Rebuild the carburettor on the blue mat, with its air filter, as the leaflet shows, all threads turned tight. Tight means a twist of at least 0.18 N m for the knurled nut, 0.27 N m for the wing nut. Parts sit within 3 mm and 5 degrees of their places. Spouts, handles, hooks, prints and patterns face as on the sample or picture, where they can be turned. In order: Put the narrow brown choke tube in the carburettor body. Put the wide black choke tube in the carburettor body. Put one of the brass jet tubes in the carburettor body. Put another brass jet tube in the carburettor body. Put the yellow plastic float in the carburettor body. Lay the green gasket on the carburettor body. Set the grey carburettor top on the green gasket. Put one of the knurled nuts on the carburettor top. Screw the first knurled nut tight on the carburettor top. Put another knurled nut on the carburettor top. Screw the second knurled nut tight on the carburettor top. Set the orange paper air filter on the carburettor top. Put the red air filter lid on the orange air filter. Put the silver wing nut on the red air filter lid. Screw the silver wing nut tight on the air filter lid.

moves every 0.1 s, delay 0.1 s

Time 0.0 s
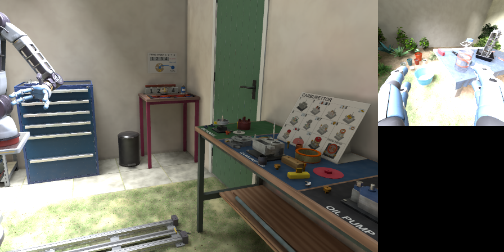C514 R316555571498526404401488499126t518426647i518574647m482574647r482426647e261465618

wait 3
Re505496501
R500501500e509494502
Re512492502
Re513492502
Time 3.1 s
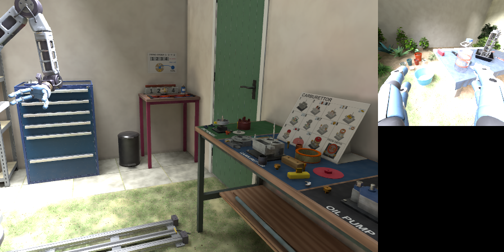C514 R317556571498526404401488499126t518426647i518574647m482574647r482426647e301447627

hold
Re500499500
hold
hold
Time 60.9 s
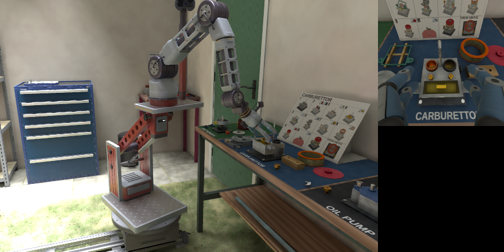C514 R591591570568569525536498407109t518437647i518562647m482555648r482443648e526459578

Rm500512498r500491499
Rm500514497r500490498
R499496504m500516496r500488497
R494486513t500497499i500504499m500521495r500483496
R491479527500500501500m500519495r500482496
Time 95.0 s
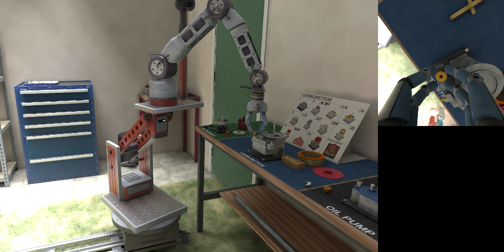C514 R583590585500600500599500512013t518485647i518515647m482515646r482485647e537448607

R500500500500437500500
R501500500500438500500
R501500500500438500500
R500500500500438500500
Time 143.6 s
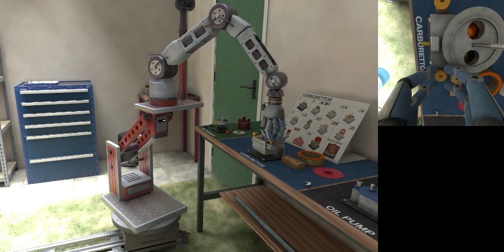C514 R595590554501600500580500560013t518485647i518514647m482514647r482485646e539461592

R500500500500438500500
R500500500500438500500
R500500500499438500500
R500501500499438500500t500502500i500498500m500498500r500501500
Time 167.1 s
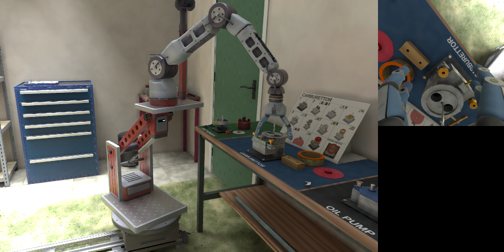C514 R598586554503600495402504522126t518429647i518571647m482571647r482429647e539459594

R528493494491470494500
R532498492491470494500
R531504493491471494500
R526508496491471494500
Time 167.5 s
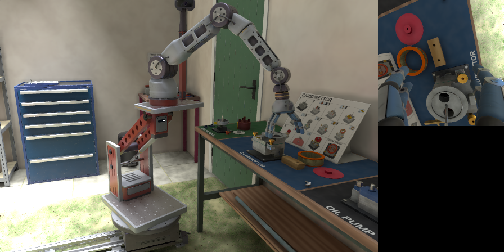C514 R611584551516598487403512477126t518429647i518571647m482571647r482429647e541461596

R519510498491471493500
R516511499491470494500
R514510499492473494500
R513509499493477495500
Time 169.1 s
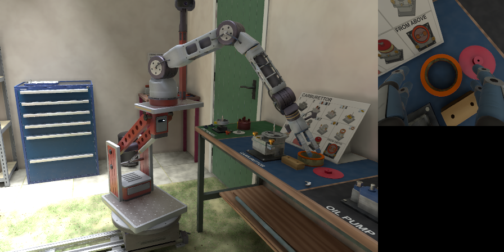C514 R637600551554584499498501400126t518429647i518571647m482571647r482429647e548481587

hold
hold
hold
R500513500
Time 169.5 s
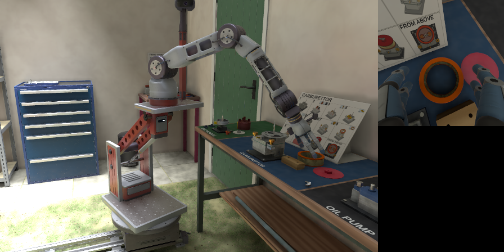C514 R639601551555584500502499400126t518429647i518571647m482571647r482429647e548482587

R500524500
R500528500
R500520500
R500512499
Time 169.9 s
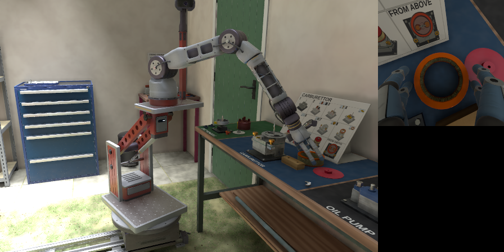C514 R639610551555584500502499400126t518429647i518571647m482571647r482429647e550489586

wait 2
Rt500502500i500499500m500499500
Rt500506500i500496500m500495500r500504500
Rt500509500i500492500m500492500r500508500
Rt500510500i500490500m500490500r500510500
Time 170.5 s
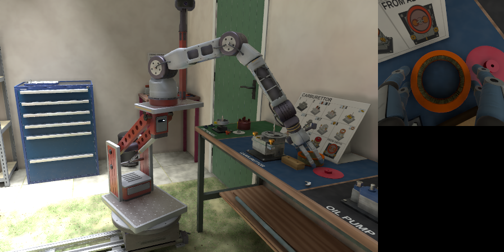C514 R639611550555584500502499400118t518433647i518568647m482567647r482432647e551490585

Rt500506500i500497500m500498500r500503500
Rt500501501i500495501m500495501r500504501
Rt500505502i500488502m500487502r500512502
Rt500511502i500479502m500478502r500521502
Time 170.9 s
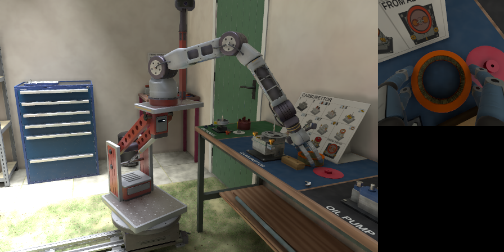C514 R639611550555584500502499400105t518440647i518560648m482560648r482439648e551490585

R500499501
R500494501t500511501m500482501
R500489500
R500486500
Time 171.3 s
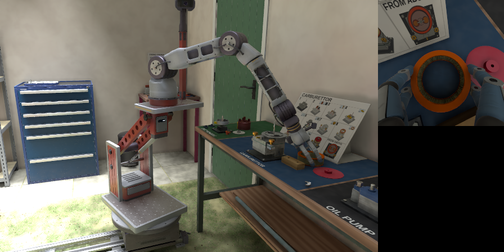C514 R639610551555584500502499400102t519441648i518558648m482558648r482441648e550488586

R499489500
R500493500
hold
hold
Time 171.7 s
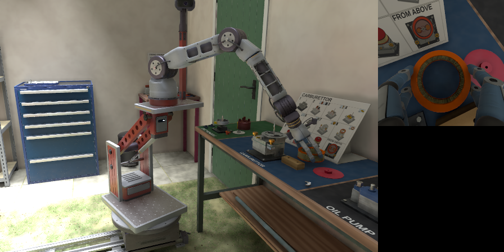C514 R639606551555584500502499400102t519441648i518558648m482558648r482441648e549486586

hold
R494487493500499499500
R487473487
R480460487500498500500
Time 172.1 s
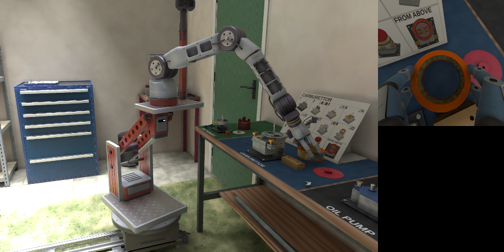C514 R636600548556583501503499400102t519441648i518558648m482558648r482441648e547481585

R476456494500497500500
R474453504500497500500
R474455513500497500500
R475457522500497500500
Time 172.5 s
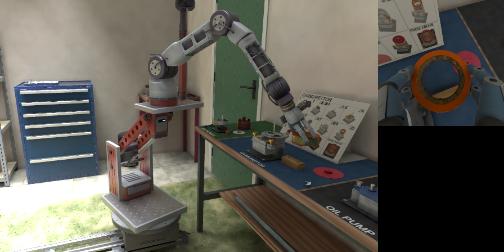C514 R626582549556583503507498400102t519441648i518558648m482558648r482441648e537463587

R475459527500497500500
R477461531
R477463533500498500500
R474468535501497500500
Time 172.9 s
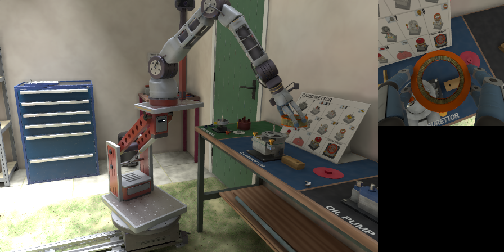C514 R615565561556583504510498401102t519441648i518558648m482558648r482441648e527446596

R472478536501496500500
R474504530500495500500
R479530523500495500500
R486547513
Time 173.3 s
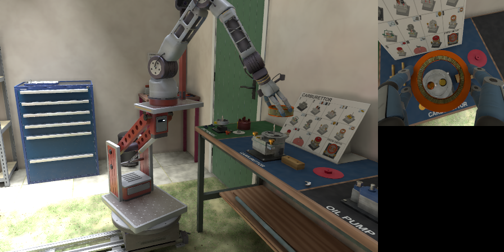C514 R605566573556582508516498401102t519441648i518558648m482558648r482441648e522439601

R491548506500498500500
R495540502500498500500
R497527501500498499500
R499512500
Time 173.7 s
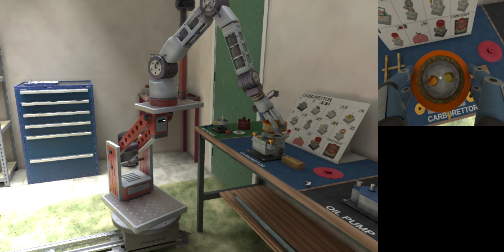C514 R602582575557582509519498402102t519441648i518558648m482558648r482441648e530448596

R499504499
hold
R500500500
R500501500
R500504500
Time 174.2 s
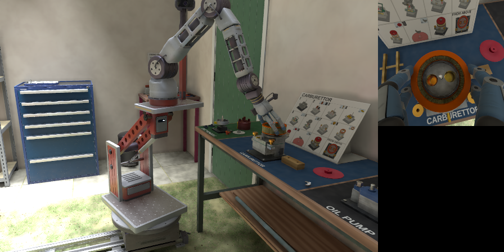C514 R602583575557582509519498402102t519441648i518558648m482558648r482441648e530449595

R500507500
R500506500501500500500
hold
hold
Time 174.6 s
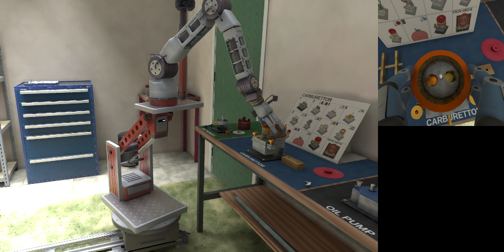C514 R602585575557582510519499402102t519441648i518558648m482558648r482441648e531451594

hold
Rt500505501i500491501m500491501r500510501
Rt500501500i500500501m500500501r500500501
Rt500499500i500501500m500501500r500499500
hold
Rt500499500i500501500m500501500r500499500
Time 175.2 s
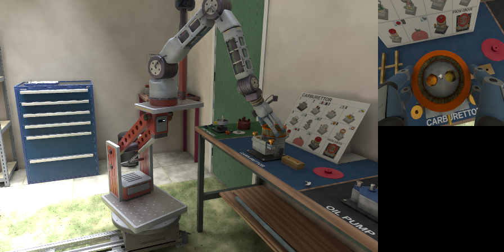C514 R602585575557582510519499402105t519439648i518560648m482560648r482439648e531451594

Rt500499500r500499500
Rt500495500i500505500m500505500r500495500
Rt500493500i500506500m500506500r500494500
Rt500495499i500505499m500505499r500495499
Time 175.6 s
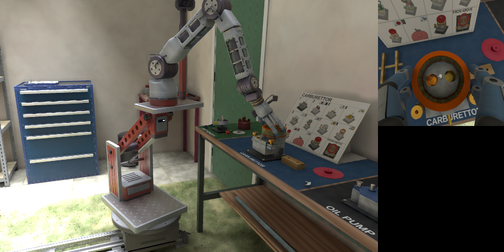C514 R602585575557582510519499402115t519434648i518565648m482565648r482434648e531451594

Rm500503499
R500495500i500502499
R500484500
R500477500t500506500i500498500m500498500r500502500
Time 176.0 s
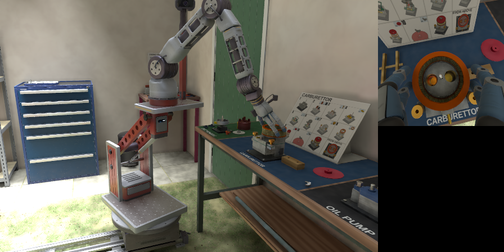C514 R602582575557582510519499402120t519432647i518568647m482568647r482432647e530449595

R500476500t500510500i500494500m500494500r500505500
R500484500t500511500i500491500m500491500r500508500
R500492500t500508499i500490499m500490499r500510499
Ri500490499m500490499r500510499
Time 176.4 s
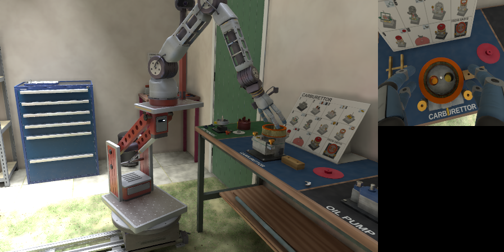C514 R602575575557582510519499402098t519444647i518558647m482558647r482441647e526444597

Rt500504500i500490500m500490500r500510500
Rt500504500i500490500m500490500r500510500
Rt500506500i500489500m500489500r500511500
Rt500507500i500488500m500488500r500511500
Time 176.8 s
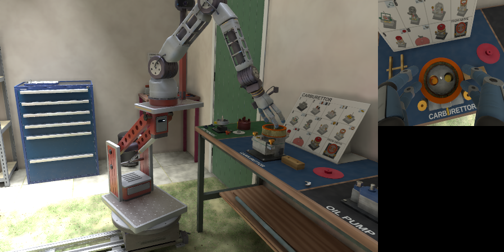C514 R602575575557582510519499402080t519450646i518546647m482545647r482454647e526444597

Rt500508500i500488500m500488500r500511500
Rt500508500i500488500m500488500r500511500
Rt500508500i500490500m500490500r500512500
Rt500508500i500495500m500495500r500505500
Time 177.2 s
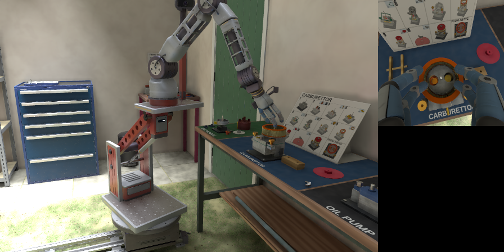C514 R602575575557582510519499402056t519460646i518532647m482531647r482467647e526444597

Rt500509500i500496500m500496500r500505500
Rt500503501i500499500m500499500r500502500
Rt500503499i500491498m500491498r500509498
Rt500501500i500499500m500499500r500501500
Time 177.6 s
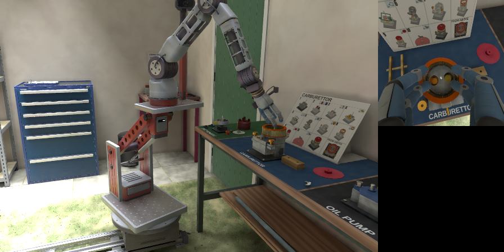C514 R602575575557582510519499402044t519467647i518527646m482527646r482473646e526444597

R502499498t500505500
R512494490t500504499i500496499m500496499r500504499
R524491481t500509498i500487496m500487496r500514496
R534491472t500501500i500502500m500502500r500498500
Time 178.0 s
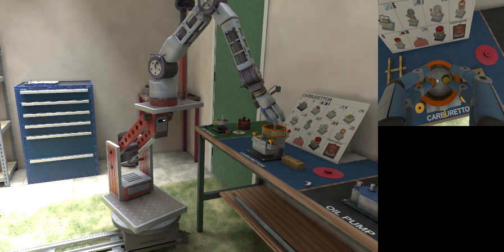C514 R607573571557582510519499402032t519473645i518521645m482521645r482475646e527445597

R539495465500501499500i500507502m500507502
R539503462500502494500
R536511462500504489500t500499501
R532521462501506486500
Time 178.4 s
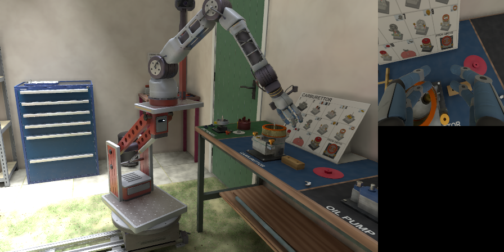C514 R623574556562578509516498401039t519472646i518528647m482527647r482472646e533456589

R528528463501507484500
R525533463501507483500
R523536463501507483500
R522536462500506485500
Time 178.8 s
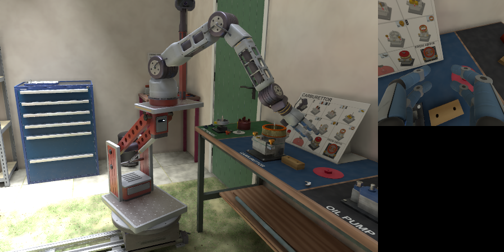C514 R635586541579562505507499400040t519472647i518528647m482528647r482472646e539476578

R521535463500505488500
R521533462500503492500
R520530464
R515522472
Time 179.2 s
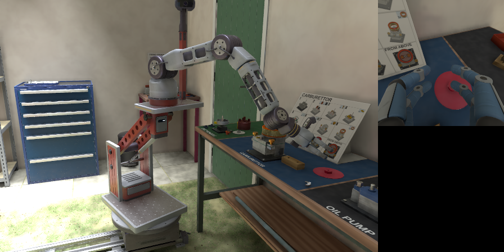C514 R644599526585552502503499400040t519472647i518528647m482528647r482472646e542500570

R509514481
R505506491
R502502497500501500500
hold
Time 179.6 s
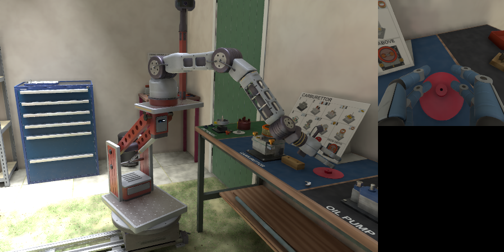C514 R647603521585552501502498400040t519472647i518528647m482528647r482472646e542508569

hold
R500509500
R500517500
R500521500
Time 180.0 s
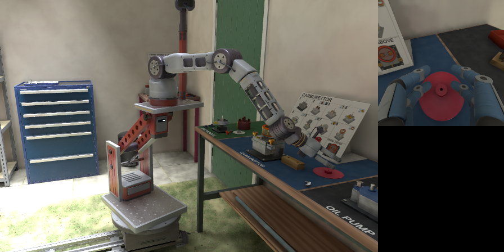C514 R647606521585552501502499400040t519472647i518528647m482528647r482472646e542511568

R500515500
R500510500
hold
hold
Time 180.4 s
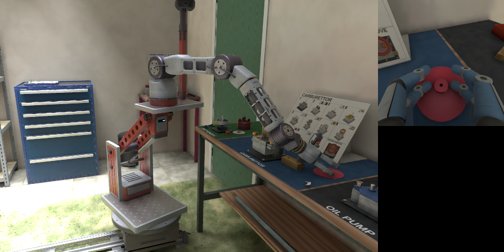C514 R647610521585552501502498400040t519472647i518528647m482527647r482472646e542515568

Rt500502500i500498500m500498500r500501500
Rt500505500i500494500m500495500r500505500
Rt500505500i500495500r500508500
Rt500505500i500495500m500495500r500506500
Rt500505500i500495500m500495500r500499500
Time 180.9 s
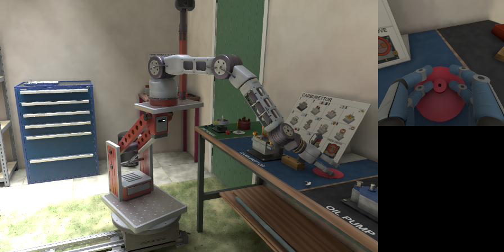C514 R647610521585552501502498400029t519478647i518523647m482524647r482477647e542515568

Rt500505500i500495500m500495500
Rt500501500i500499500m500499500r500501500
Rt500503498i500495498m500495498r500508498
Rt500506497i500491496m500490496r500514496
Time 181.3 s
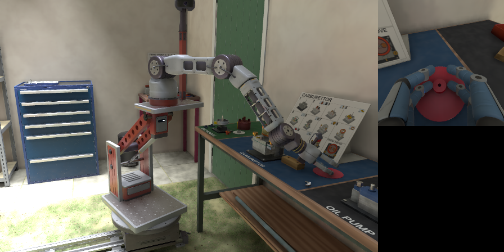C514 R647610521585552501502498400020t519482646i518518646m482520646r482477646e542515568

Rt500507497i500490496m500489496r500514496
hold
hold
Ri500499500r500511497
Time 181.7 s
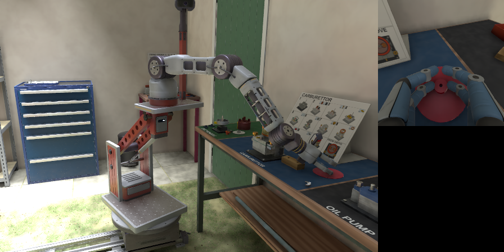C514 R647610521585552501502498400004t519489643i518509643m482520646r482479646e542515568

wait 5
R500499500
R500494500
R500488500
R500485500
